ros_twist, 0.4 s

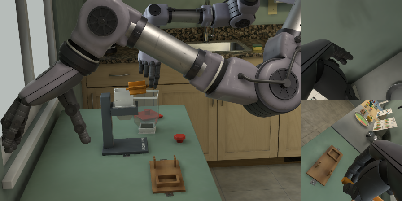R 383 -412 265, 9 3 -100, -3 100 3, 7, tips 14 32 123, 21 54 125, 5 54 125, -12 42 56, -28 40 51. L 592 425 390, 0 0 -100, -100 0 0, 96, tips 15 12 123, 26 -105 124, 5 -106 125, -16 -106 122, -40 -102 103. Base. Camera 445 1163 660, -3 -96 -28, -100 4 -4

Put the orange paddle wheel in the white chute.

right_twist: {linear: {x: 0.100, y: -0.157, z: 0.028}, angular: {x: 0.12, y: -0.09, z: -0.05}}
right_gripper: {position: 0.000}
right_thumb: {thumb_x: 0.000, thumb_y: 0.000, thumb_z: 0.000}
right_index: {index_x: 0.000, index_y: 0.000, index_z: 0.000}
right_middle: {middle_x: 0.000, middle_y: 0.000, middle_z: 0.000}
right_ring: {ring_x: 0.000, ring_y: 0.000, ring_z: 0.000}
right_little: {little_x: 0.000, little_y: 0.000, little_z: 0.000}
left_twist: {linear: {x: 0.000, y: 0.000, z: 0.000}, angular: {x: 0.00, y: 0.00, z: 0.00}}
left_gripper: {position: 0.096}
left_thumb: {thumb_x: 0.000, thumb_y: 0.000, thumb_z: 0.000}
left_index: {index_x: 0.000, index_y: 0.000, index_z: 0.000}
left_middle: {middle_x: 0.000, middle_y: 0.000, middle_z: 0.000}
left_ring: {ring_x: 0.000, ring_y: 0.000, ring_z: 0.000}
left_little: {little_x: 0.000, little_y: 0.000, little_z: 0.000}
cmd_vel: {linear: {x: 0.000, y: 0.000}, angular: {z: 0.000}}
